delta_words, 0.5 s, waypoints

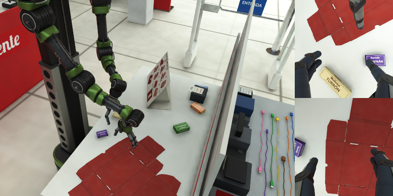R -70 1153 963, 0 100 0, 84 0 -55, 126, tips 0 -75 146, 12 74 147, -12 74 147. L -124 1134 1107, 29 92 -25, -95 24 -21, 109, tips 0 64 145, 12 -63 146, -12 -63 146. Base. Camera 1261, 4 65 76, 100 -6 0

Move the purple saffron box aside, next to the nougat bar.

R right 0 tipaway 0 L left 105 down 33 near 20 tipaway 2 ccw 10 tipleft 15 open 1t500500499i500500500m500500500
